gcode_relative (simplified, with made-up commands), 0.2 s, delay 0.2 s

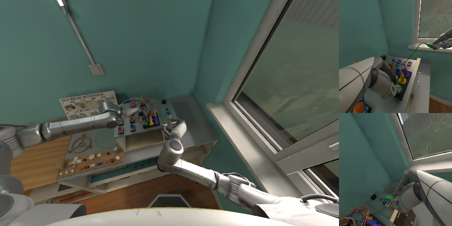R 525 -9 1116, 75 43 -50, 50 -86 0, 1, tips 16 38 134, 17 61 136, 7 49 68, -11 46 61. L 572 162 1042, -18 -44 -88, -86 50 -7, 0, tips 17 -42 133, 17 -63 135, 7 -48 68, -11 -47 60. Base. Head 0 49. Camera 132 1 1636, 66 0 -75, 0 -100 0

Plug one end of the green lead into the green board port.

T1 G91 G1 X0.0 Y0.0 Z0.0 A0.0 B0.0 C0.0 S0.0
T2 G91 G1 X-0.5 Y-0.4 Z-4.5
